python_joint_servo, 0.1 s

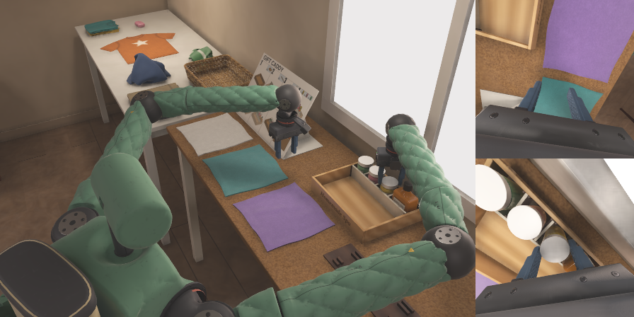R joints 105 38 -101 79 101 -90 8, 922 -261 89, 0 0 -100, 52 -85 0, 54. L joints 102 32 -86 99 102 -99 -46, 767 56 159, 0 0 -100, -92 40 0, 51. Torso joints 487. Base. Camera -282 -662 1057, 60 54 -59, 65 -76 -4
right.servo_j([1.834, 0.671, -1.770, 1.383, 1.770, -1.570, 0.139])
right.gripper.move(0.054)
left.servo_j([1.786, 0.562, -1.501, 1.725, 1.772, -1.720, -0.795])
left.gripper.move(0.051)
torso.move(0.487)
base.move(0.000, 0.000, 0.000)

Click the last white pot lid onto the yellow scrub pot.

right.servo_j([1.835, 0.671, -1.767, 1.385, 1.770, -1.572, 0.141])
right.gripper.move(0.044)
left.servo_j([1.788, 0.564, -1.500, 1.728, 1.773, -1.720, -0.793])
